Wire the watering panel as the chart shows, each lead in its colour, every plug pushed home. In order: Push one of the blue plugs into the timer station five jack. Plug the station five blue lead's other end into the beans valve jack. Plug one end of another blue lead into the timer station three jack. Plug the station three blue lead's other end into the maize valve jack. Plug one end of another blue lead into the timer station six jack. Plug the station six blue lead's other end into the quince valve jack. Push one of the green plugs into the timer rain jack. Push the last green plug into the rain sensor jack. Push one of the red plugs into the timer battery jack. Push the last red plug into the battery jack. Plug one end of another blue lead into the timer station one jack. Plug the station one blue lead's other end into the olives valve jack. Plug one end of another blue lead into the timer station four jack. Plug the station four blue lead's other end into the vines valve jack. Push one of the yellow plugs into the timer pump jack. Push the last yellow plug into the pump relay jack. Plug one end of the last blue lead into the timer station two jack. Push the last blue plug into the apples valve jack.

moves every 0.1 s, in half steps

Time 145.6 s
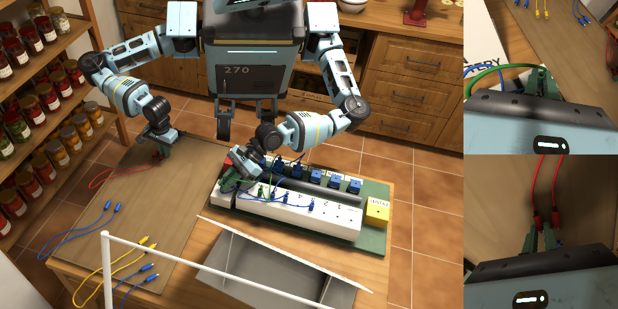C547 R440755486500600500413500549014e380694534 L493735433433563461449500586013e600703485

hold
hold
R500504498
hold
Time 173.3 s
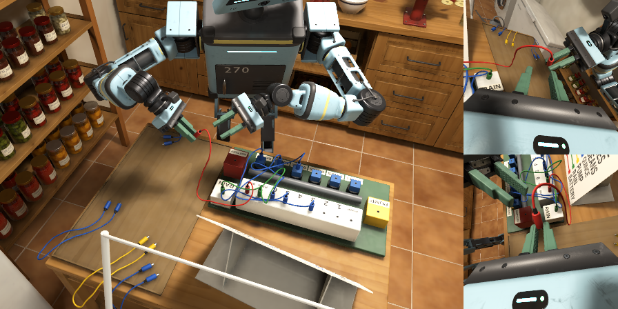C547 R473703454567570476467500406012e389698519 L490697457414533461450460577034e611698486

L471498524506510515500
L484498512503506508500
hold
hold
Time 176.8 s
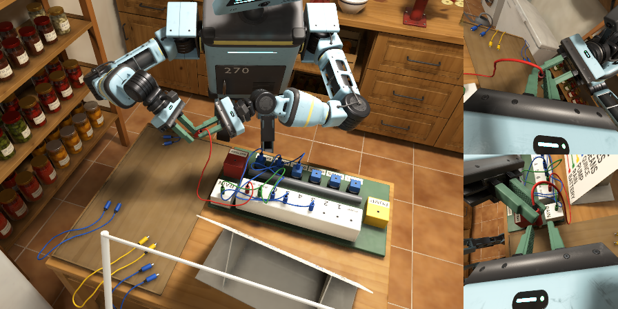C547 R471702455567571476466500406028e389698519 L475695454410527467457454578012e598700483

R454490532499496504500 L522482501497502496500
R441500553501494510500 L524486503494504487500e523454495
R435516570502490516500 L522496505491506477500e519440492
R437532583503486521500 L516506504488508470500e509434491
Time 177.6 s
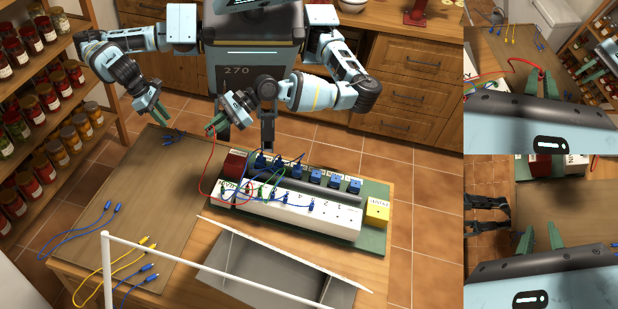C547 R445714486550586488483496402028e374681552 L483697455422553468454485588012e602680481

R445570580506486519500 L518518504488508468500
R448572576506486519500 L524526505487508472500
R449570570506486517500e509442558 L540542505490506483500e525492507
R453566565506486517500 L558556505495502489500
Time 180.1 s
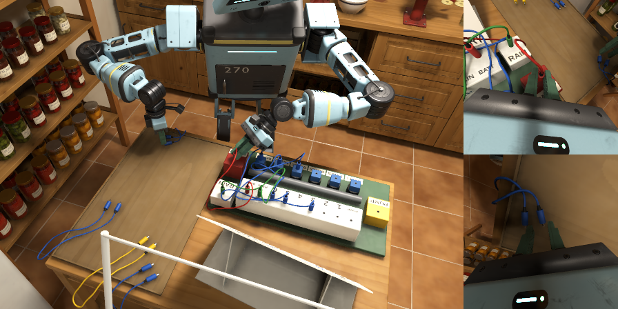C547 R437750499502600500529500404028e376693548 L503729462430564467457500590012e617692488

R503532494
R500522498
R498512500
hold
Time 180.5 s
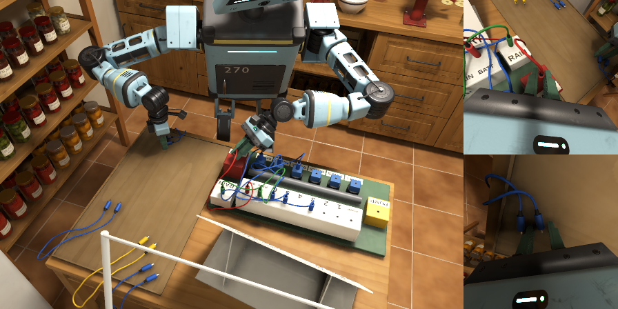C547 R437755499500600500531500405028e377696546 L503730462430563467457500591012e618692488

hold
R500502500500500500472
hold
R501502496
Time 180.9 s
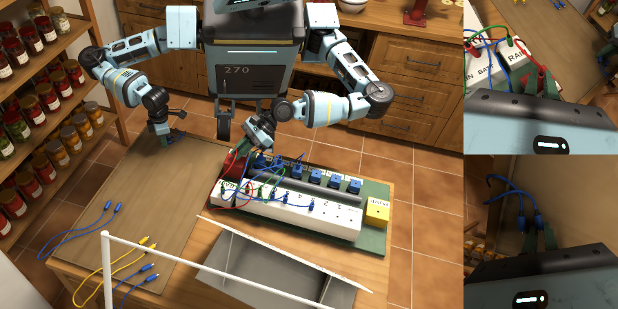C547 R437755499500600500531500405013e377696546 L503730462430563467457500590012e618692488

hold
hold
hold
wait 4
R500490498 L500514498
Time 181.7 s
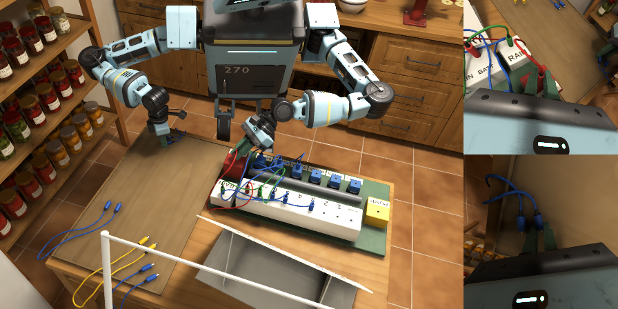C547 R437755499500600500531500405013e377696546 L503730462430563467457500591012e618692488

R500474498 L500518498
R498454500 L500522498
R498446500 L500524498
R500458498 L500518498
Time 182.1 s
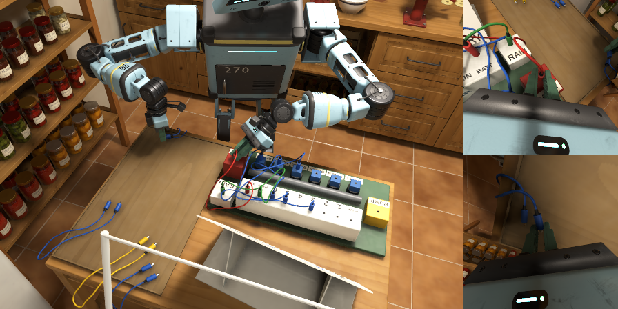C547 R437746499500600500531500405013e376693546 L503731462430563467458500591012e618693488

R500480498
R500494498 L500518498
hold
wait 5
R501500496
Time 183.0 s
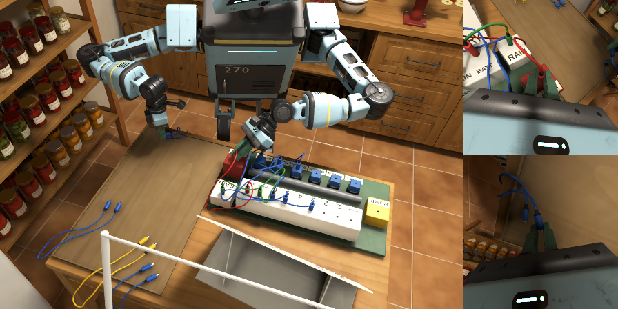C547 R437743499500600500531500405013e376693546 L503731462430563467458500591012e618693488

hold
R498500498
hold
R503494494498502498500 L500514500
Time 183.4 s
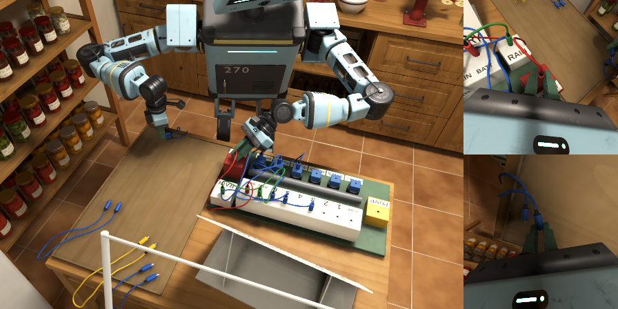C547 R437743498500600500531500405013e376693546 L503731462430563467458500591012e618693488

R510482487499506494500 L502508500
R517462476498510486500 L502504500502500496511
R529438463495516477500
R536424454493520473500 L504492502e502488498
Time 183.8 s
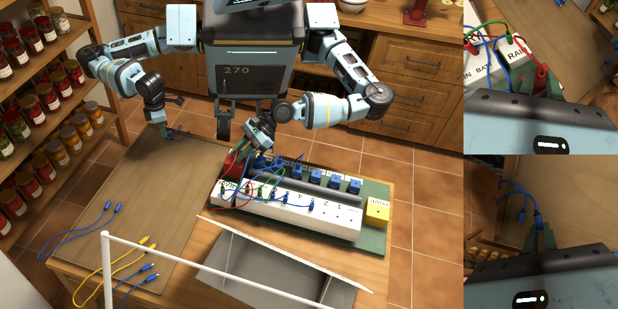C547 R440737495508600498526496403013e377692544 L503731462431564468457500591023e617693488

R536420452494520471500 L511484505e512482502
R539422450494520469500e508498473 L523466511e523474507
R539428450496522469500e510500471 L532446516e533464510
R539436449496522467500 L528428514e529452510
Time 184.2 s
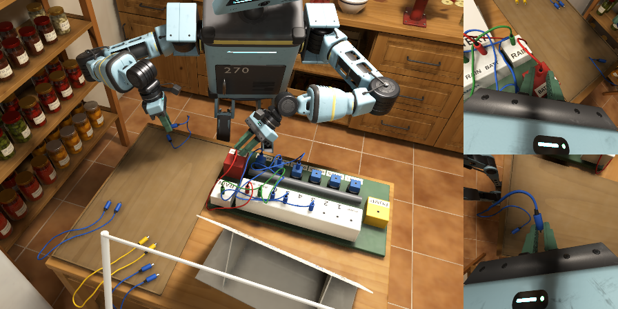C547 R449718483531595490506487401013e379692537 L507724464431564467457500590023e622687489

R539442449498520467500 L513414510500500500500e512444502
R537448450498520467500 L494408503500500502511e497444496
R537454450498520467500 L482416500503500504500e487454492
R537458450500518468500 L474432497506498513500e485472494
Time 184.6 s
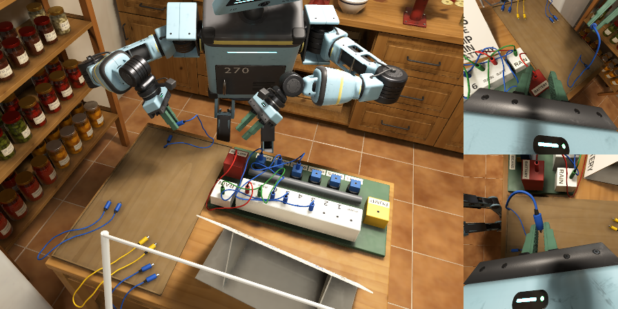C547 R457707472550584482487487402013e382695531 L507705465430563467457499590034e623676489

R539468450502516466500 L468460496509494521500e487502494
R537472450502516466500 L463480491513492528500e487530492
R537478450502516466500 L459492493514492532500
R538486452502516470500 L459494493514492534500
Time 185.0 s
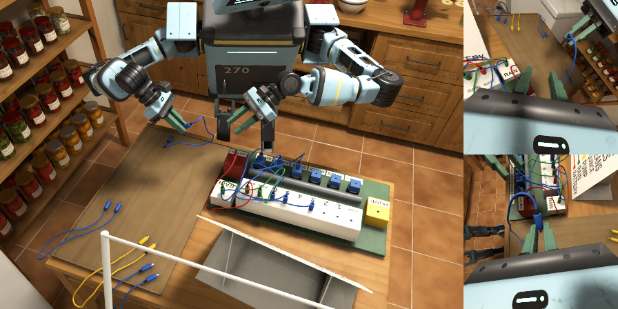C547 R466700461567570477473494404013e386700525 L499700464420552469454482587034e619680487

R540498459503512476500 L461492491514492534500
R536508472502506484500 L461494491516490534500
R526512483 L461496491516490534500
R515510492498502498500 L465496491514492532500
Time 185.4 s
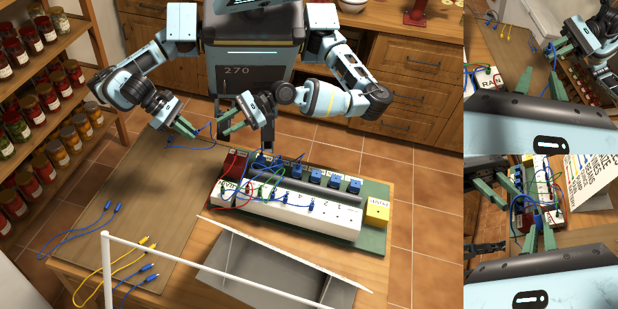C547 R473701454574562474467499406013e390704521 L491698462412534468456461581034e614694487

L470496494511494526500
R502502502 L478496497508494519500
L490498497
R500500500 L496500499
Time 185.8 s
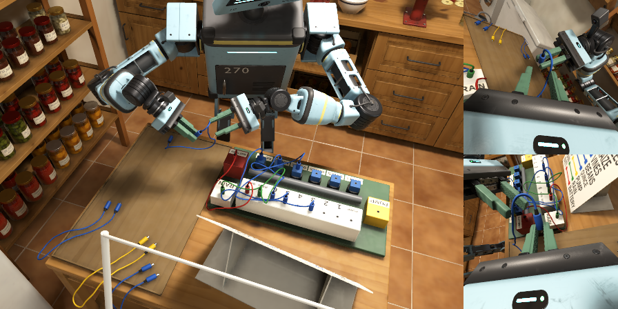C547 R474702454574561473467499406013e390705521 L486697461409524467459450577034e610704488

L500500500500500502500
hold
hold
hold
